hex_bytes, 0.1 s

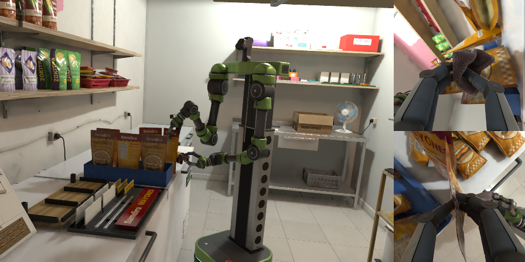R -142 394 2006, -28 91 31, 73 -1 68, 0, tips 0 -9 147, 12 1 144, -12 4 148. L -40 536 2080, -95 -32 -2, -27 80 -53, 0, tips 0 11 145, 12 -7 147, -12 -5 147. Base. Camera 1477, 1 17 99, 100 -6 0

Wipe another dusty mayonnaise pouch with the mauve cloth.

80080080080C7FE809FFF800800800800800800800800800800800800800800800FFF800800800800800800800800800800800800
